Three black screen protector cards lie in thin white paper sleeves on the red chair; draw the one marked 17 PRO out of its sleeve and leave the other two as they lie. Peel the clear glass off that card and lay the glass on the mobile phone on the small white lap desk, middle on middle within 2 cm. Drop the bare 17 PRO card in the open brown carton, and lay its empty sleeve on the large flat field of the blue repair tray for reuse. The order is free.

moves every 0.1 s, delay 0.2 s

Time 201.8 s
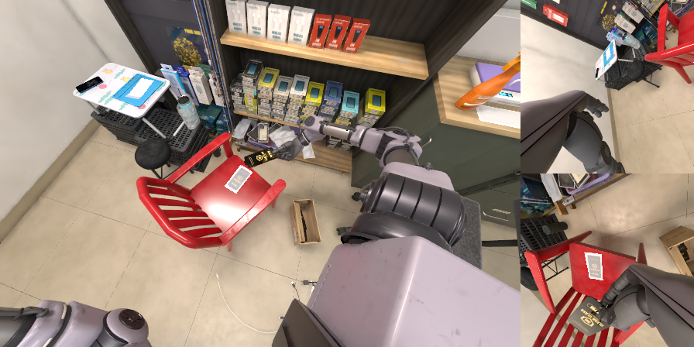C565 R517684363406500465500600500000t515540624i521552625m505551625r488543556l472540550e603612324 L353595240451585480526492404096t515512623i526395624m505394625r484394622l460398603e430610211 E444565

hold
hold
L500499500
hold
hold
hold
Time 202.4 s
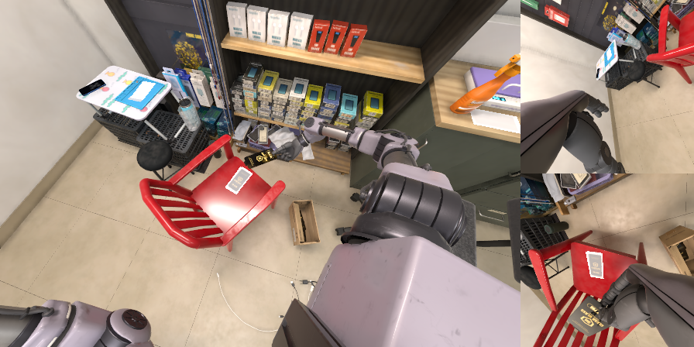C565 R517685363406500465500600500000t515540624i521552625m505551625r488543556l472540550e602613323 L353597240451585480526492404096t515512623i526395624m505394625r484394622l460398603e430611210 E444565

R500500500
Rm500495497 Lr501508501l500501501
Lr503538496l504520506
Lr505562470l511551497
Lr504551450l512560470
Lr501525456l507538452
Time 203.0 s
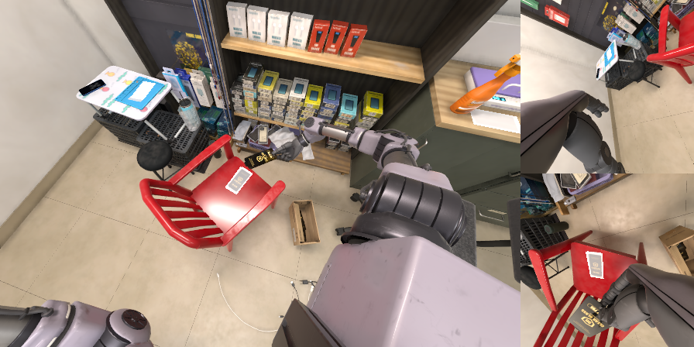C565 R517685364406500465500600500000t515540624i521552625m505551625r488543556l472540550e602613323 L353597240451585480526492404096t515512623i526395624m505394625r488437614l466424609e430611210 E444565

Lr500505478l502512465
Lr500501493l500500486
Lr500499495l500500495
R496496499500499500500 L501502504502498497500t500498500i500501500m500501500l500499497
R489489498500498500500 L504507510506495492500t500493502i500503501m500504500r500499497l500500497
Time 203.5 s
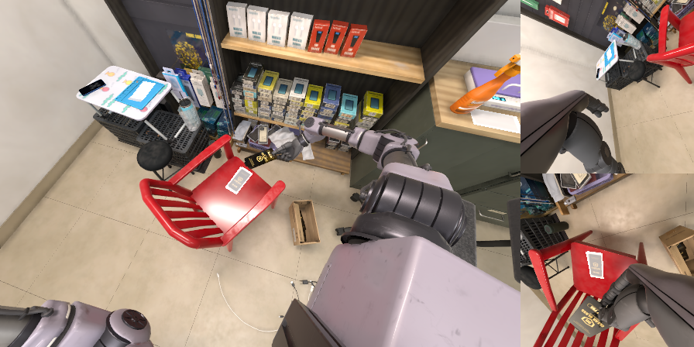C565 R517685363406500465500600500000t515540624i521552625m505551625r488543556l472540550e602613323 L353597240452585480526492404096t515512623i526395624m505394625r489461568l473463561e430611210 E444565

R482482497500497500500 L505510514509492488500t500498501m500503500r500500499l500500499
R480480497500497500500 L506512515510491486500m500502500
R480480496500497500500 L506512516511490486500t500499500i500502500m500502500
R480481496500497500500 L507511516510490486500t500496501
R480481496500497500500 L507510515509490486500t500487502i500505501m500506500r500499498l500499499
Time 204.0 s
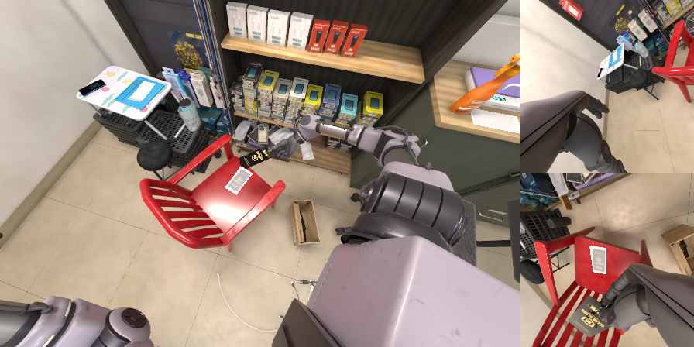C565 R509677362408500460500600500000t515540624i521552625m505551625r488543556l472540550e602611325 L356602247471595488538500407096t515508624i526398626m505397625r489460566l473463559e430611211 E444565

R480481497500497500500 L507510515509491486500t500499500i500502500m500502500r500499500l500499500
R480481497500497501500 L507510514509490485500t500501500r500500501
R481482497500497501500 L507509513508490485500t500495500i500504500m500504500r500500499l500500499
R481481496500497500500 L507509514508490485500t500501499i500501500m500501500r500501500l500500501
R481481496500497500500 L507508514507490485500t500500499
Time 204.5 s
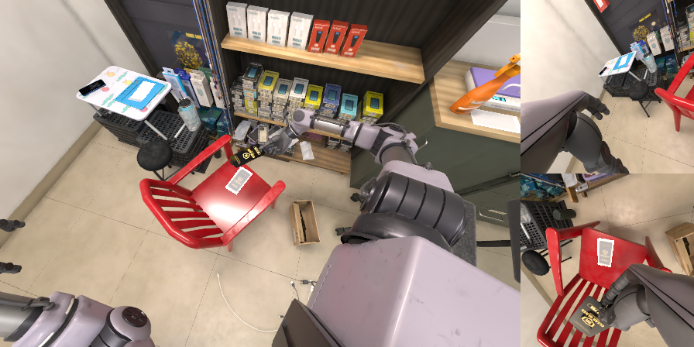C565 R498667360411500455500600500000t515540624i521552626m505551625r488543556l472540550e599611327 L361608256500600501555501417082t515500626i525404626m505403625r489460565l473462558e431610212 E444565

R480481496500497500500 L508508514507490485500t500495500i500504500m500505500r500500499l500501500
R479482496500497500500 L508507514506490485500t500500499i500501500m500501500r500500501l500501500
R479483496500497500500 L507507513506490485500t500498500i500503500m500504500
R479484496500497501500 L507506513506489485500t500498500r500500501
R477485496500497501500 L507506513505489484500t500487501i500506501m500507500r500499498l500499498
